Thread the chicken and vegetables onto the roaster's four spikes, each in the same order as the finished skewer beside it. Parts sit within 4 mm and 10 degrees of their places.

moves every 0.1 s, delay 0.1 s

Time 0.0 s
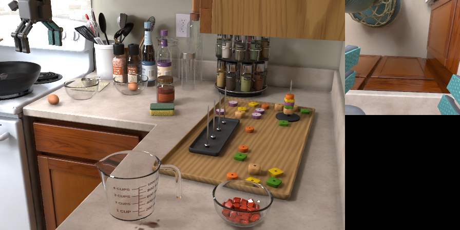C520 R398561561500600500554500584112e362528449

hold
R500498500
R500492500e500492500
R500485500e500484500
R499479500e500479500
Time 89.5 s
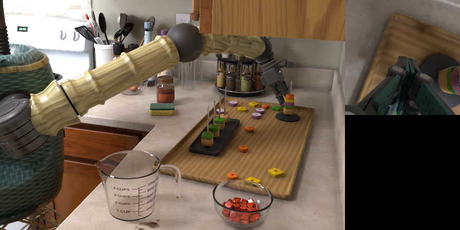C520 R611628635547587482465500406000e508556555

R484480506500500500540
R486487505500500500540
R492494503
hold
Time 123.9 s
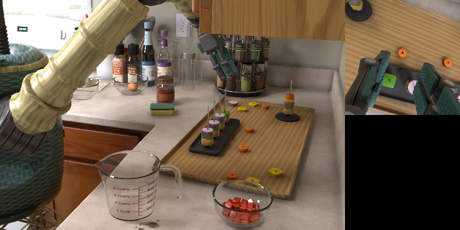C520 R547587596546587482464500407045e486508492

R514508550
R514512549
R515519548
R514525546
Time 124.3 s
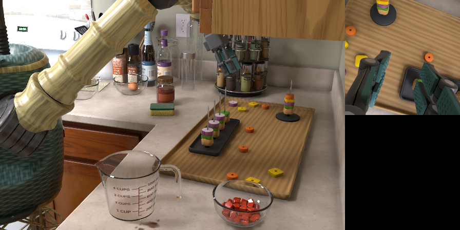C520 R553591617546587481463499407045e491513513

R512530542
R511533539
R512535537
R512537537
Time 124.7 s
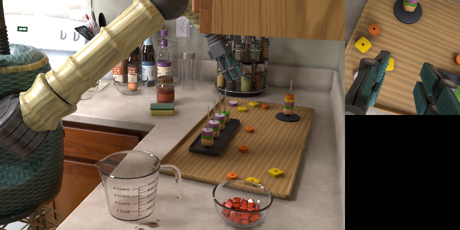C520 R559604635546587481463499407045e495522533

R510535535
R508530530
R506522521
R505514513
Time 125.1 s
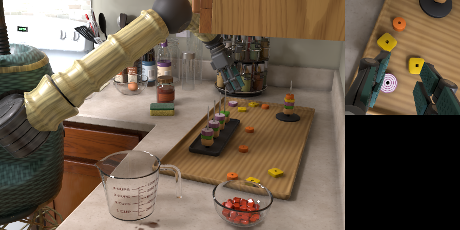C520 R563618649546587481464499407045e498534549

R503506506
hold
hold
hold
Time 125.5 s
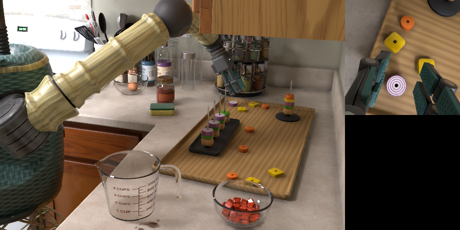C520 R564620651546587482464500407045e499537553

hold
hold
R499505500
R499512500
R499520500
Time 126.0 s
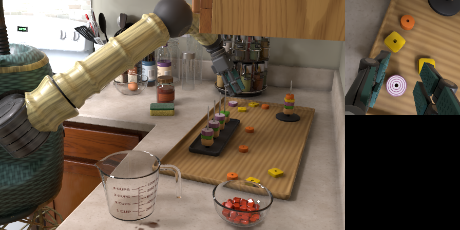C520 R564622651547587482464500407045e499537553

R500524500
R500520500
R500512500
R499506500
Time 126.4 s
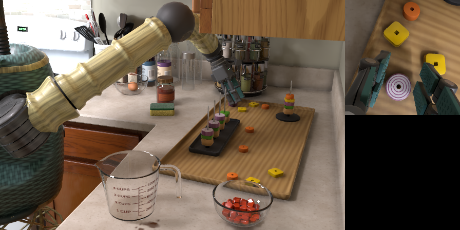C520 R564631651547587482464500407045e501541554

hold
R500501500
R500500499500500500486
hold
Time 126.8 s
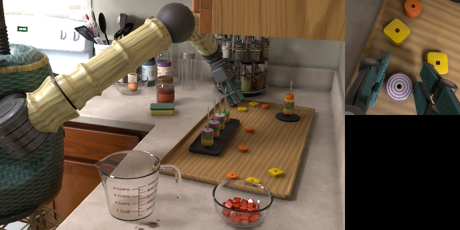C520 R564632651547587482464500407045e501542554

hold
hold
R500499500
R500493500
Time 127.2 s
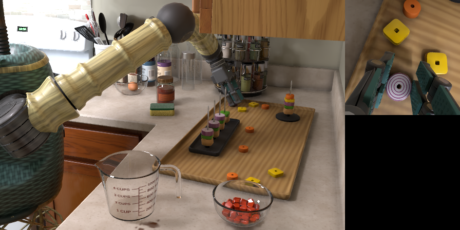C520 R564632651547587482464500407035e501541554

R500486500
R498475498
R496467493
R490466481
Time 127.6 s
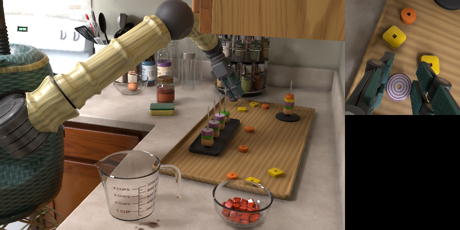C520 R564624650547587482464500407035e500539553

R483471469
R480473460
R478473457
R478473456
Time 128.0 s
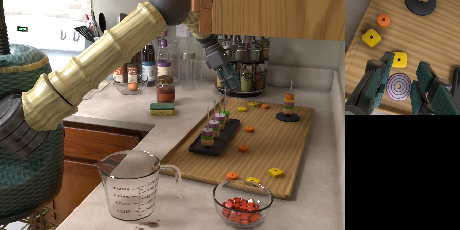C520 R556611637547586483464501407035e497527539

R478472456
R478472456
R478473457
R479475459
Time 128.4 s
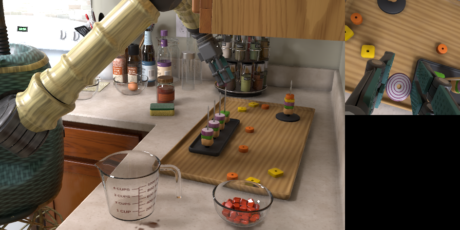C520 R547599618547586483464501407035e492515519

R481477462
R486483472
R491489483
R496495493
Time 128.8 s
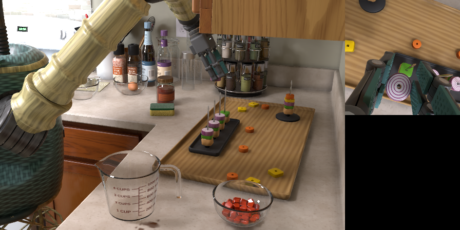C520 R539591604547586483464501407035e486508503

hold
hold
hold
hold
R505501496
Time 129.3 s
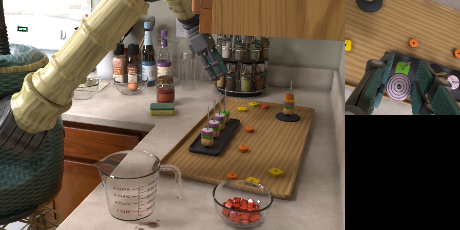C520 R539590603547587482464500407035e485507501

R511502491
R519503486
R522504484
R516508488
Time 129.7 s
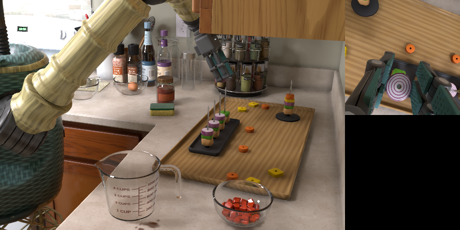C520 R545591598547587482464500407035e487508498

R508512494
R502514499
R500517500
R499526500
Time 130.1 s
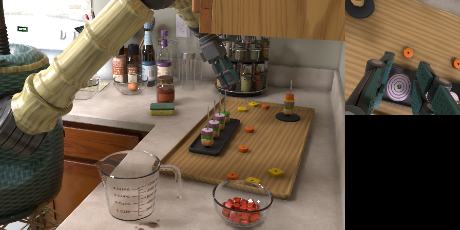C520 R548596596547587482464500407035e489511496

R500535500
R500538501
R500536501
R499528500
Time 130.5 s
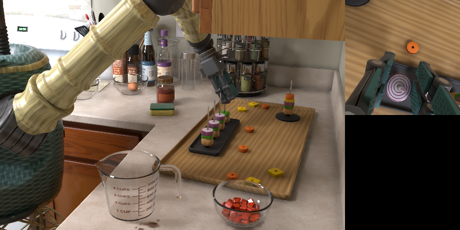C520 R548611596547587482464500407034e493514498

R499517500
R499508500
R500503500500500500511
R500500500
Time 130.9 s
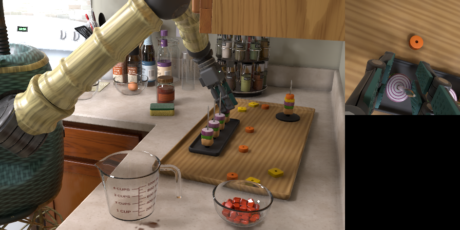C520 R548618596547587482464500407034e495517500

hold
hold
hold
hold
R500494500e501501496
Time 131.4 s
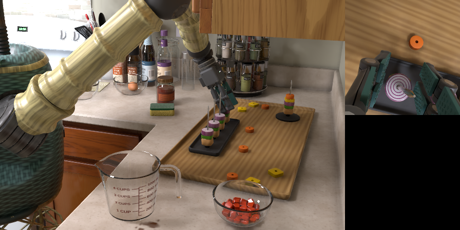C520 R548618596547587482464500407045e495517500

R500485500500500500497
R500473500
R499461501
R499454501
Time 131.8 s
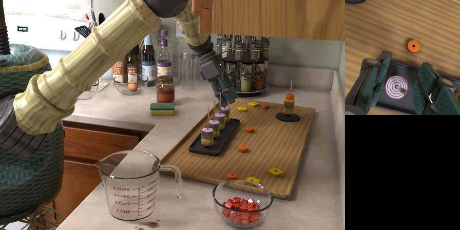C520 R548610596547587482464500407042e494516498

R501453502
R504462507500499500500
R508474515500498500500
R514491526500496500500
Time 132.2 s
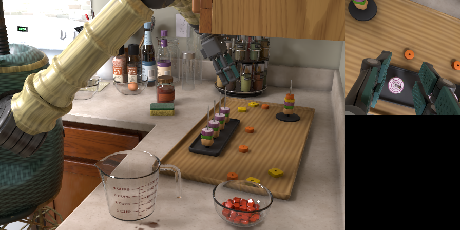C520 R549592598547587483465501406042e489511496

R519505535500495500500
R522515540499494499500
R523519542500493499500
R523521543500493499500
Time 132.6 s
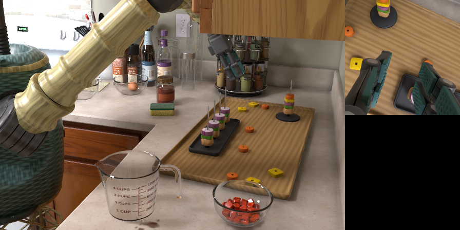C520 R558594613548587486472500404042e493514508

R523523542500493500500
R521529540501493500500
R519535535501494499500
R514539524501496499500
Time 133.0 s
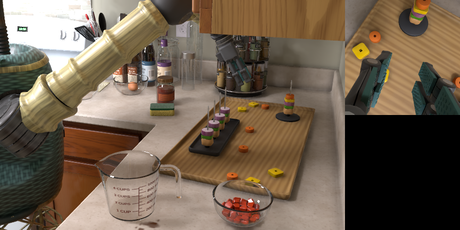C520 R567605630548587490481500402042e499524524

R508539516501497499500
R504530508
R501519502
R500508500
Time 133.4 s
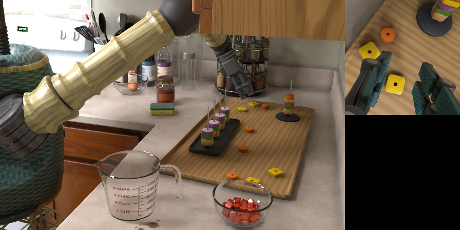C520 R571619636549587492485500401042e504533532

hold
R499500500
hold
R500501500
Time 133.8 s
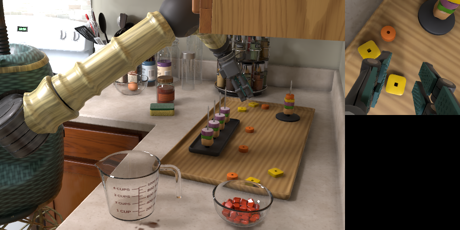C520 R571620636550587493485501401042e504533532

R500505500
R500511501
R500518501
R500523501
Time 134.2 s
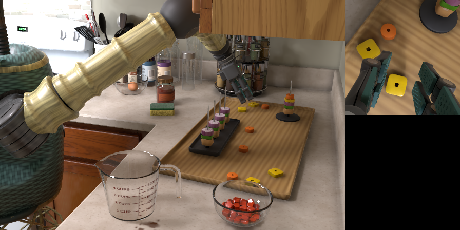C520 R571624636550587493485501401042e505534533

R500521500
R500513500
R500506499
hold
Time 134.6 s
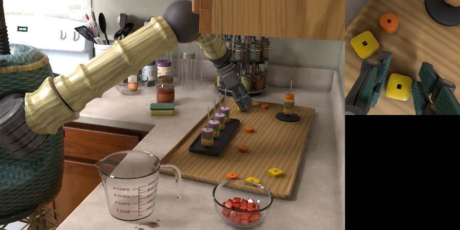C520 R571631636550587493485501401042e506537534

R500501500
R499500501500500500488
hold
hold
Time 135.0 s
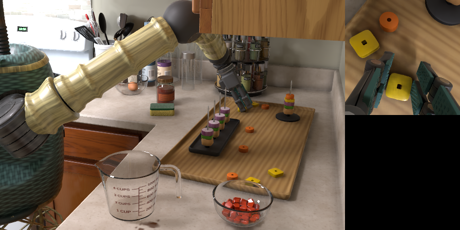C520 R571632636550587493485501401033e506538534

hold
R500499499
R500494500
R500488500
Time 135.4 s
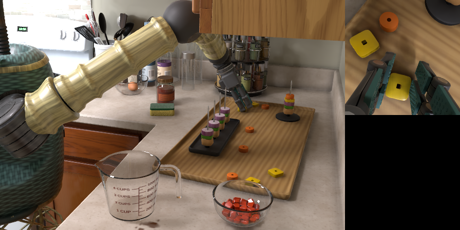C520 R571631636550587493485501401032e506538534

R499478498
R498469494
R495467484500501500500
R491471474500502500500
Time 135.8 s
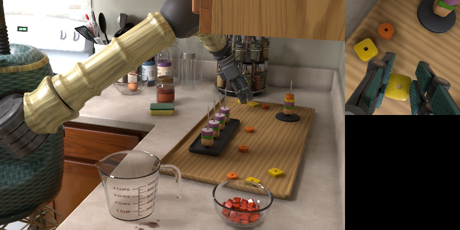C520 R571621634550586493485501401032e504534531

R490472464500503500500
R488473459499503500500
R487475457499503501500
R486477456500503501500
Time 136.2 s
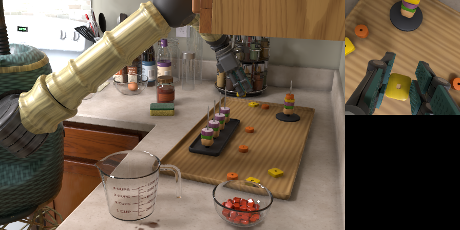C520 R566609618550586491481500402032e500524517

R487480454500504500500
R486482452499504500500
R486486452499504501500
R486488452500504501500
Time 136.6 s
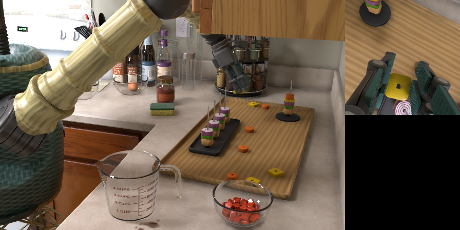C520 R559601598549586489476501403032e495517498

R486490451500504500500
R485490450499504500500e486497453
R485490451499504501500e486499453
R485491451499504501500
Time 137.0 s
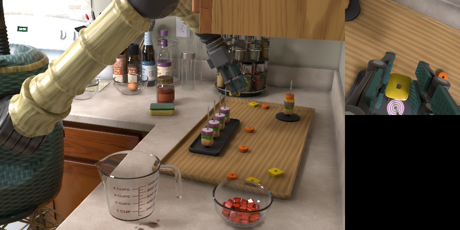C520 R553596577549586486471501404032e489514478

R485491451499504501500
R485490451499504500500
R487491455500503500500
R488493460500503501500
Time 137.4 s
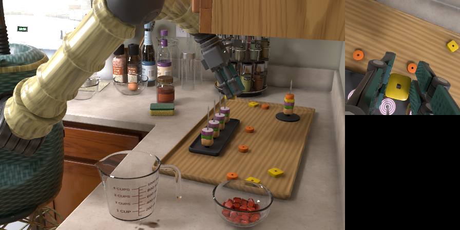C520 R546592556548586484467501406032e480514458

R491495471
R495497483499502500500
R498498493
R499499498
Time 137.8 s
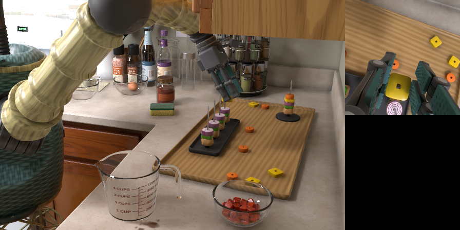C520 R543590545547586483464501407032e475516446

hold
hold
R493500501
R485501503
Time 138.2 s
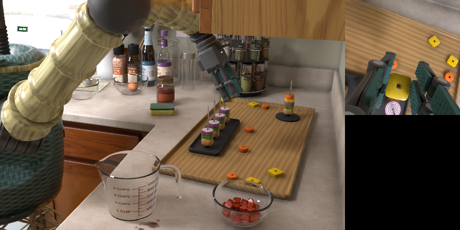C520 R543590545547586482464500407032e474516445

R475502504
R469503504
R473506503e497499498
R484509502
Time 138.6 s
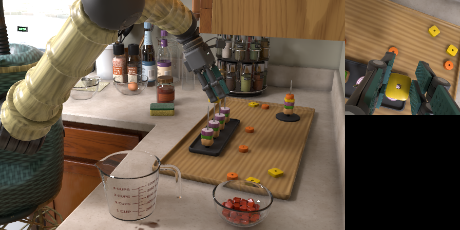C520 R532591547547586482464500407032e472514445

R494513501500500501500
R498515501
R499521501
R500528500
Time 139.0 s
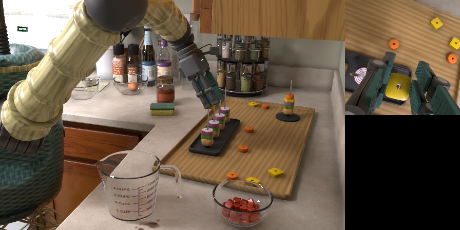C520 R529597547547586482464500407032e473515445

R501533500
R500534501
R499526501
R499517500
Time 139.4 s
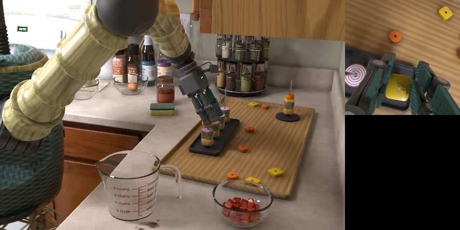C520 R529611547547587482464500407032e478518448

R499508500
R500502500500500500511
R500500501
hold
